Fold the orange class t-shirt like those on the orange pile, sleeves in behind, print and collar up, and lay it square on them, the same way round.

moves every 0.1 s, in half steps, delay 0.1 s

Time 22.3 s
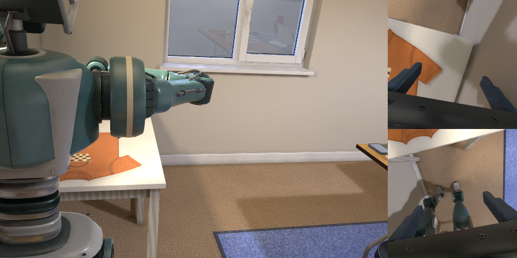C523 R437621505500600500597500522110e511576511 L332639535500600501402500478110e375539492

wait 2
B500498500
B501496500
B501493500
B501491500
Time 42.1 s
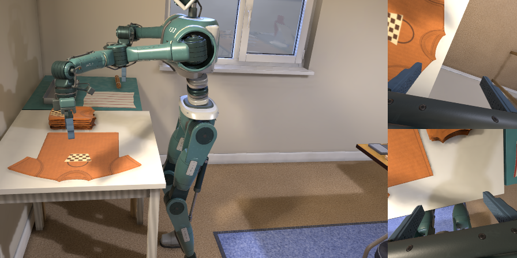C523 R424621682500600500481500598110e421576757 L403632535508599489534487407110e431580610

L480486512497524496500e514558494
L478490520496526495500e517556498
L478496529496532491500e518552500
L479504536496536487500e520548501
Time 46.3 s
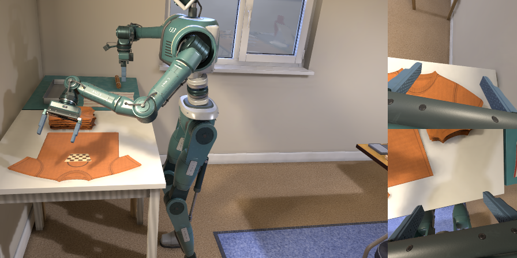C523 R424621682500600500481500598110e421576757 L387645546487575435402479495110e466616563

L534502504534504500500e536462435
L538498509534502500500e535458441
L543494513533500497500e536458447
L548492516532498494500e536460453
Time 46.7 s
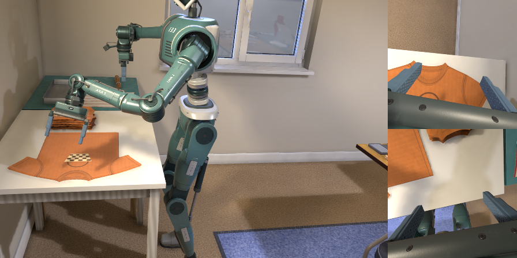C523 R424621682500600500481500598110e421576757 L396645546485589458402480493110e476605546

L551492519531498493500e538460457
L553492520529496492500e535460462
L553490520527496491500e534464468
L550488521523496490500e532468474
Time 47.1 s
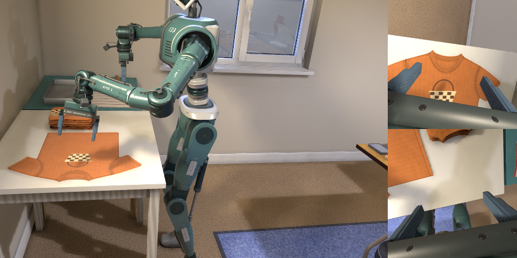C523 R424621682500600500481500598110e421576757 L407643551490597478402487487110e484596538

L548490520521494490500e527470478
L544490518520494492500e525472482
L538490518517496493500e523476485
L531492514513496493500e517480489
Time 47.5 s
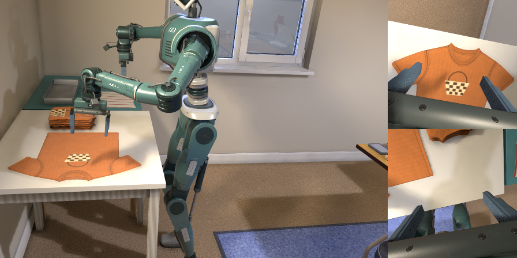C523 R424621682500600500481500598110e421576757 L416641555495600492402494482110e489592534

L524494510510498494500e511486492
L516496508507498495500e507490495
L509496505
L504498502
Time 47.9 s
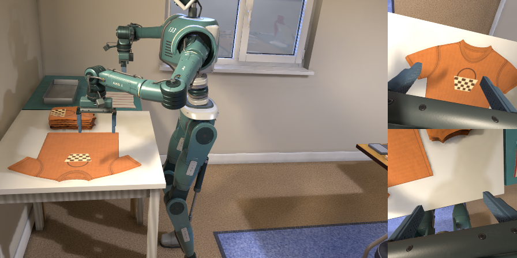C523 R424621682500600500481500598110e421576757 L422640557500600499402500480110e492588532

hold
hold
R500502500 L498502499
R500510500e500508500 L500510500e500512500
R500526500e500524500 L500526500e500528500
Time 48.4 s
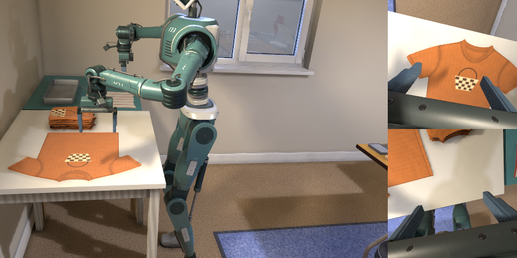C523 R424621682500600500481500598110e421577757 L422640557500600500402500480110e492589532

R500540500e500538500 L500540500e500540500
R500550500e502546501 L500550500e500544500
R500552500e502548501 L500554500e502546501
R500546500e502544501 L500548500e500544500
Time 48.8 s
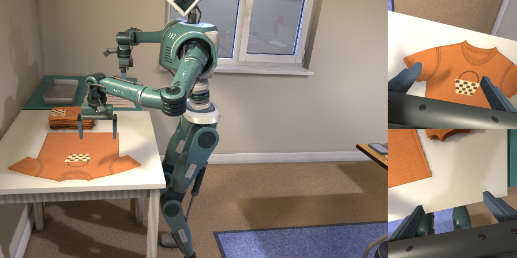C523 R424631682500600500481500598110e421587757 L422649557500600500402500480110e492598532

R500540500e500540500 L500538500e500540500
R500538500e500538500 L500536500e500538500
R500530500e498534499 L500530500e500536500
R500516500e498522499 L500516500e499526497
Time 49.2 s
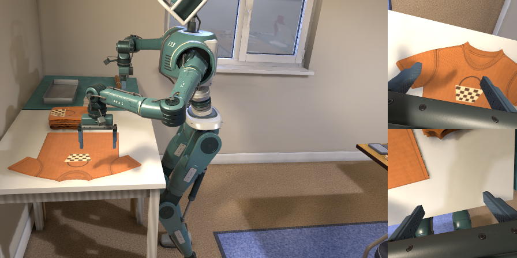C523 R424639682500600500481500598110e421593757 L422657557500600500402500480110e492605532

hold
R500498500
hold
hold
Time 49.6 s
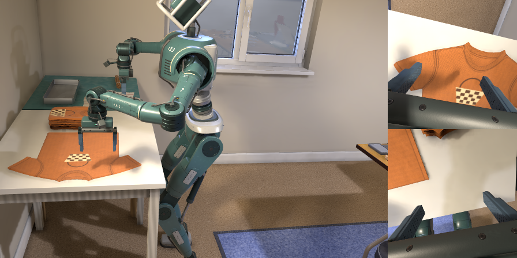C523 R424641682500600500481500598110e421596757 L422659557500600500402500480110e492608532

R497508494500508500500 L500506500
R492512489500516500494 L500508500500500500494
R491516486500520500500 L500508500
R489516486500522500493 L500508500500500500495
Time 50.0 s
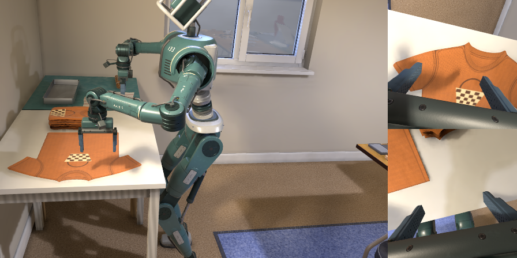C523 R422643681500600500489500599104e420597755 L422660557500600500402500480104e492608532

R488518485500524500500 L500508500
R487520482500526500496 L500510500500500500496
R488522480500528500500 L500510500
R485522481500530500495 L500512500502500501495
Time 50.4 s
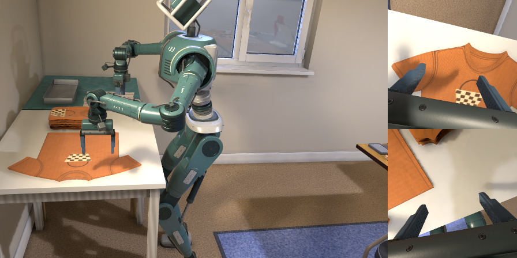C523 R420646678500600500505500600096e419599752 L422662557500600500402500480096e492609532

R483522480500532500500 L500512500
R482524477499532502495 L500512500500500500494
R483524476499534502500 L500512500
R483526476500536500494 L500512500500500500495
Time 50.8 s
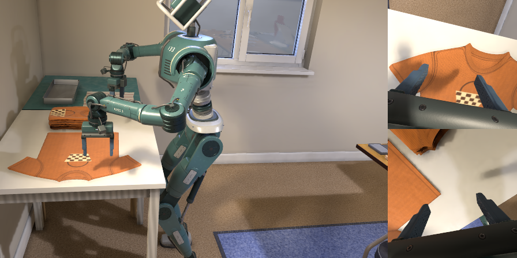C523 R416652672500600500532500595086e417603747 L422665557500600500402500480085e493610532

R483526476500536500500 L500512500
R482526477500536500495 L500514500500500500495
R483526476500536500500 L502514501
R483526476499536502495 L502514501500500500494
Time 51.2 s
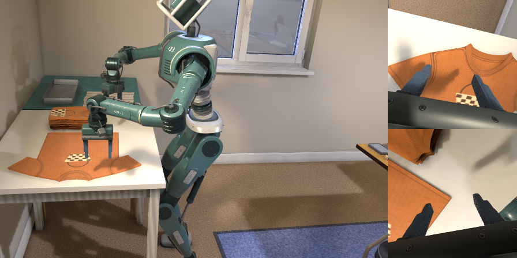C523 R413657668501600500554500584075e416606742 L422667557500600500402500480075e493610533

R483526476499534502500 L500512500
R482524477500534500495 L500512500500500500496
R482524477500534500500 L499512502
R485524477500534500495 L500512500500500500495
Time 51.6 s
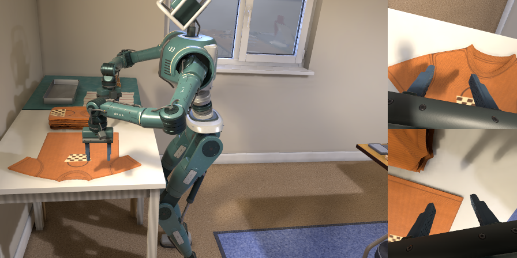C523 R409662662500600500574500567065e416610737 L422670557500600500402500480065e493611533

R484524478500532500500 L500512500
R483522480499530502496 L500512500500500500496
R485520481499530502500 L500510500
R487518482500528500497 L500510500500500500497
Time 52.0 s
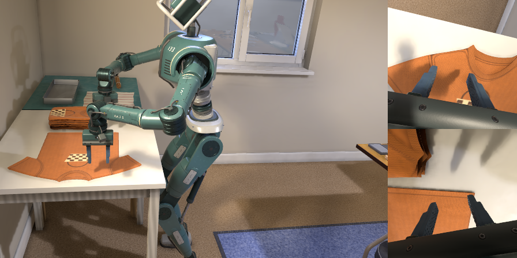C523 R406668658500600500589500547056e416613732 L422673557500600500402500480056e493612533

R489518483500524500500 L500510500
R490518484499522502497 L500508500500500500497
R491514486499520502500 L499506502
R492512489500518500500 L499506502
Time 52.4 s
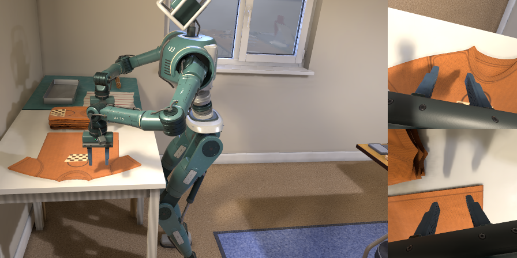C523 R403672654500600500596500529050e416616728 L422675557500600500402500480050e493613534

R495508493 L500504500
hold
hold
hold
